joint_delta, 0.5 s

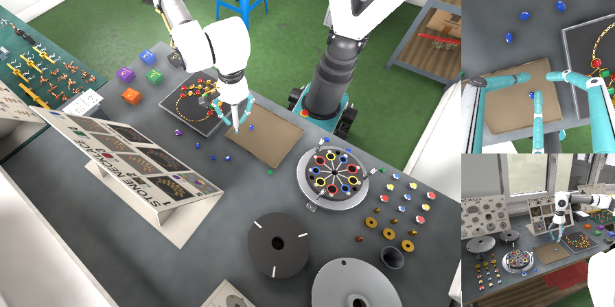R joints 107 49 -92 101 -87 92 16, 553 -174 61, -1 0 -100, -81 -59 1, 30, tips 0 -21 200, 19 11 199, -18 11 199. Torso joints 188. Base. Camera 898 60 668, -37 -29 -88, -51 86 -7

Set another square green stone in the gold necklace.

R492308491352498478726501t500500500i499500500m500500500 B500500500
